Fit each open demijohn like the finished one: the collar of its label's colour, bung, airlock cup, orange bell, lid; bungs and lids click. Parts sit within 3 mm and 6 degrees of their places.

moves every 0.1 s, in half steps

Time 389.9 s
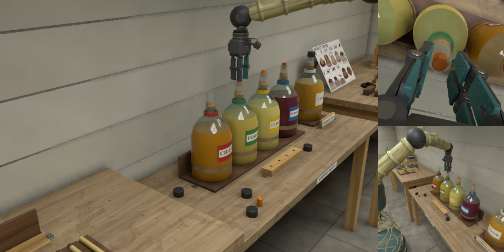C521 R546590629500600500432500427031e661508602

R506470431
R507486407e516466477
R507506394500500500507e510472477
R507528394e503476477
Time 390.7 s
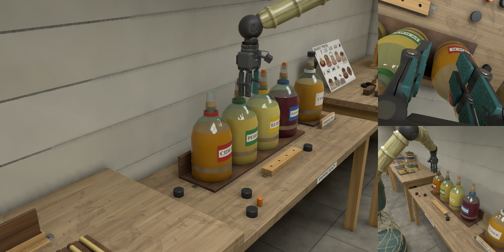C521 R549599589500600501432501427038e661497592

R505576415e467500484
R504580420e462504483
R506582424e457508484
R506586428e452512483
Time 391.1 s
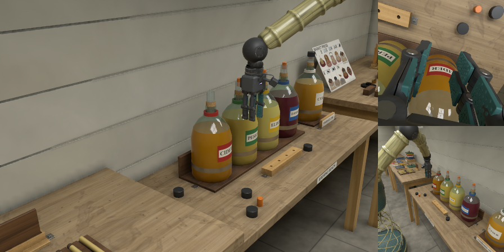C521 R550616572500600501432501427038e653497588

R504590430e446514481
R505592432e442518477
R505592435e436520475
R505596438e433524473
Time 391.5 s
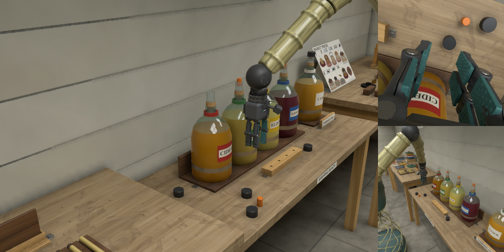C521 R552636557500600501432501427038e640501583

R503594441e431526469
R503598444e427532466
R505598448
R506590454
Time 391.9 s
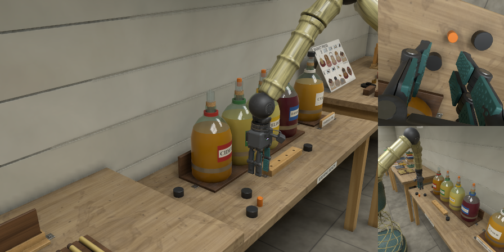C521 R552658545500600500432500427038e623507575

R504576462
R501554476e459528481
R500538487e475522493
R499518494e488510496
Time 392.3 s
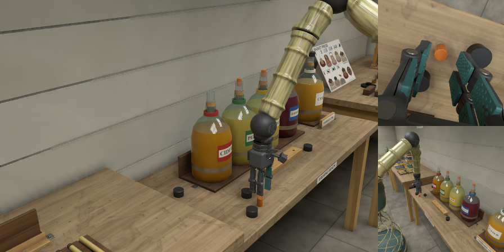C521 R553671539500600500432500427038e613513569

Re497502498
hold
hold
R500520503
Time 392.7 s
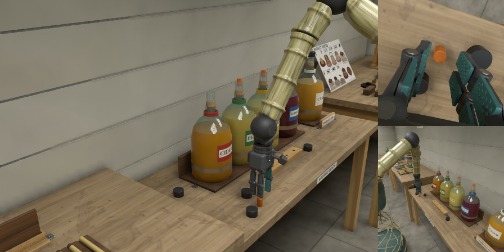C521 R553671539500600500432500427038e613514569

R500538503
R500542500
R502532501
R503516500
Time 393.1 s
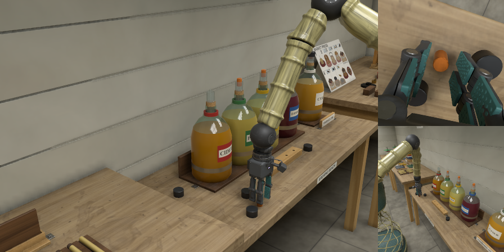C521 R553679539500600500432500427038e608518567

R500504500
hold
R500500500500500500476
hold
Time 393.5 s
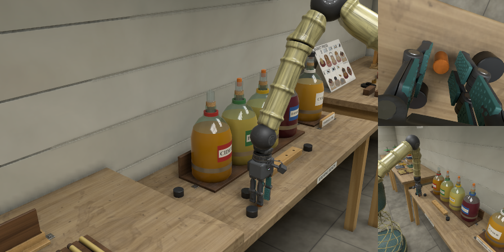C521 R553680539500600500432500427026e608519567

hold
hold
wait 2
R500482500
R499460502
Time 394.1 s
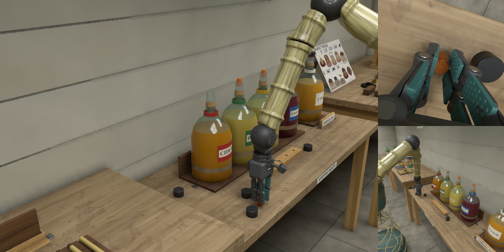C521 R553679539500600500432500427017e609518567

R493436509e542470528
R489420517
R485408526
R482402526e560466534
